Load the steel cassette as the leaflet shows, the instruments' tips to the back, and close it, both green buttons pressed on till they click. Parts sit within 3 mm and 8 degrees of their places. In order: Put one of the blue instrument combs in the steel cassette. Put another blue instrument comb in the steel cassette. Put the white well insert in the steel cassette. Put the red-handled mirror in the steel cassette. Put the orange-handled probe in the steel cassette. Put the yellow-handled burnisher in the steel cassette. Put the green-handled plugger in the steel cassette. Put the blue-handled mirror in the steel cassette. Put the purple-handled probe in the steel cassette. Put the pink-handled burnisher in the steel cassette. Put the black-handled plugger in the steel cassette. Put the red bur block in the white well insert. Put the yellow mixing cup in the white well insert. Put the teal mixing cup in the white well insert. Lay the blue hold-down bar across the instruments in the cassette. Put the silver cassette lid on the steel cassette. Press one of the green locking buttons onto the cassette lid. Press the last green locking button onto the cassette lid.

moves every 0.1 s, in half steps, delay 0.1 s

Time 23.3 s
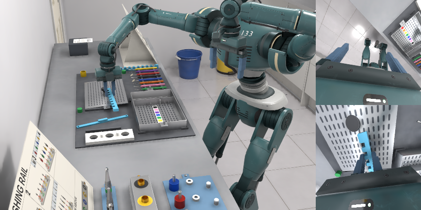C528 R441683639500600498596501527021e477608704 L554622550500600500435500576110e624578527

R514434480488478503500
R519462472484470506500
R521484470483468506500
R523490469483468508500
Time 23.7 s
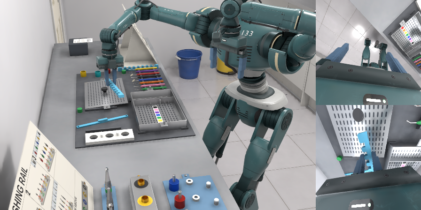C528 R444670635498599489591506541021e478605708 L554622550500600500435500576110e624578527

R523492467483468508500
R523492469483468506500
R523492469483468506500
R523492469483468506500
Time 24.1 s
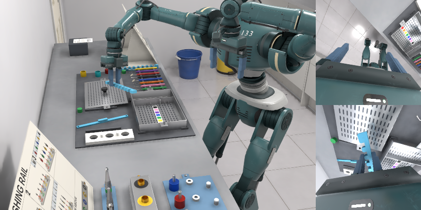C528 R449668628497597476577518561021e479606711 L554622550500600500435500576110e624578527

R525490469483468506500
R525490469483468508500
R525492469483468508500
R525490469483468506500
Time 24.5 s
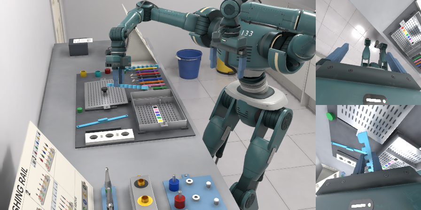C528 R454666622499593463559530575021e480608713 L554622550500600500435500576110e624578527

R525490469483466506500
R525490471483468506500 L496502502500500500495
R525490471483468508500e500500500 L483508514504502504500
R525490469483468508500 L465518528511502507484
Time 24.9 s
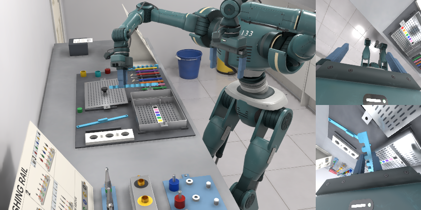C528 R460663615505588452538543582021e480610713 L554622551500600500435500576110e624578527

R525490469483468506500 L442530542515504510500
R525492471483468506500 L423538554520506514486e447512497
R525490471483468508500 L416542561524506516500e443516498
R527490471483466508500 L416542565524506518486e441522498
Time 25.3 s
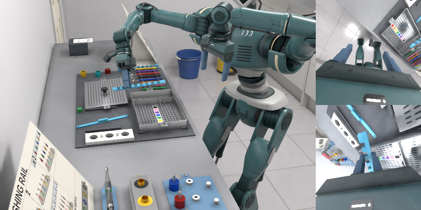C528 R465661609513581443515555582021e479610712 L542628559493599511438487578085e616580527

R527490471483466506500 L414542565524506518500e439528498
R527490473483468506500 L414540563524506518487e438532500
R527490473483468508500 L414542565524506518500e436538503
R527490473483468508500 L416540565524506518487e436540507
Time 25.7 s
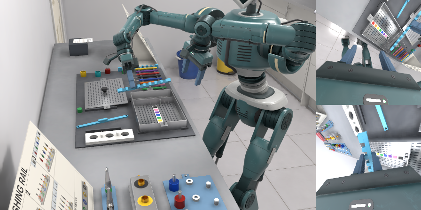C528 R471659602524574437491566575021e478612709 L524637573482594529445466576063e602586527

R525490473484468506500 L414540563524506520500
R524490477484470506500 L414540561524506520487
R520492482488476505500 L416538561524504518500
R513496489492484503500 L424534558522504516493
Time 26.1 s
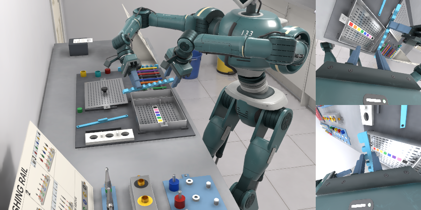C528 R477657597535568436471573562021e476615705 L505646587473584546454446571041e588596529

R507496493 L440528546515504512500
L459518530511502509500
L479508514
L494502503502500504500
